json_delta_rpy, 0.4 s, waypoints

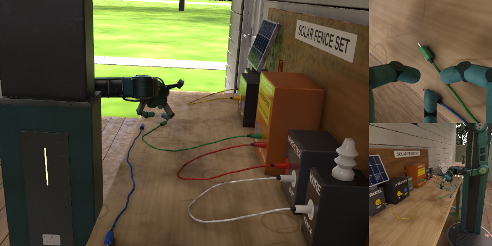R 255 -246 61, 60 -12 -79, -77 15 -61, 30, tips 0 -24 136, 20 11 136, -20 11 136. Base. Camera -1057 -337 469, 95 0 -32, 2 -100 5

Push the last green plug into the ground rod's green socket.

{"arm": {"position": {"x": 25.3, "y": -4.9, "z": -21.3}, "rotation": {"roll": 0.0, "pitch": -0.2, "yaw": -0.2}, "thumb": {"thumb_x": 0.0, "thumb_y": 0.6, "thumb_z": 0.9}, "index": {"index_x": -0.1, "index_y": 0.5, "index_z": -0.1}, "middle": {"middle_x": 0.1, "middle_y": 0.5, "middle_z": -0.1}}}
